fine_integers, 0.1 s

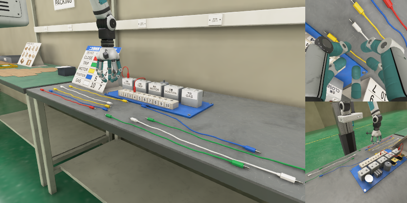R 566 67 126, 1 0 -100, 19 98 1, 38, tips 0 -27 147, 26 -9 147, 16 22 147, -16 22 146, -26 -8 147. Camera -80 -672 302, 77 57 -29, 59 -80 2
56638,6720,12556,2983,31215,85,3838,0,-2720,14652,2561,-864,14679,1629,2206,14685,-1571,2190,14637,-2562,-842,14667

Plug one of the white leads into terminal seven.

55189,6634,8737,1957,31351,-934,3838,0,-2749,14634,2520,-825,14668,1592,2120,14684,-1541,2159,14632,-2515,-797,14652
